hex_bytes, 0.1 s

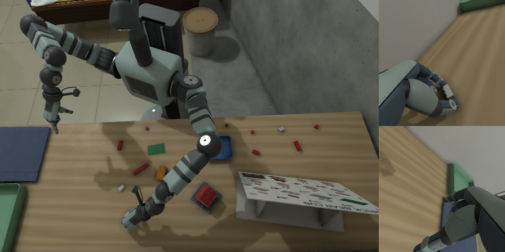R -552 843 422, 0 100 0, -40 0 -92, 61, tips 13 -11 103, 13 89 104, 5 37 62, -9 33 55. L -300 1024 76, -40 88 27, 61 4 79, 15, tips 13 -19 104, 13 -57 105, 6 -36 62, -8 -34 55. Base. Camera 1037, -4 91 42, 100 4 0

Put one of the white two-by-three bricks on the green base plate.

8008008008008008003EC800800800800800800800800800800800800800800800800800800E428007F4800800800800800800800800800800800800800
